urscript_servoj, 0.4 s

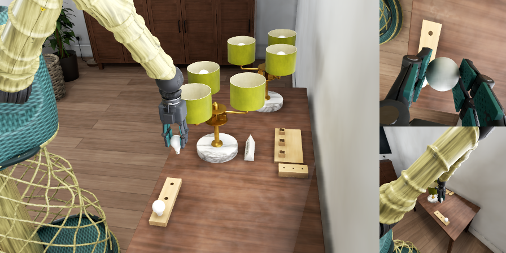R joints 157 42 -7 130 -69 -37 -10, 517 -426 247, 0 0 -100, 72 -69 0, 42. Torso joints 689. Base. Camera 143 -1369 937, 35 77 -53, 89 -46 -7
servoj([2.7366, 0.7412, -0.1286, 2.2617, -1.1958, -0.6532, -0.1761])
rq_move(160)
set_torso([0.689])
set_base([0.000, 0.000, 0.0000])

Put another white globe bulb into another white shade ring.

servoj([2.8166, 0.8073, 0.0329, 2.1614, -1.0692, -0.9131, -0.5967])
rq_move(166)
set_base([0.000, 0.000, -0.0004])
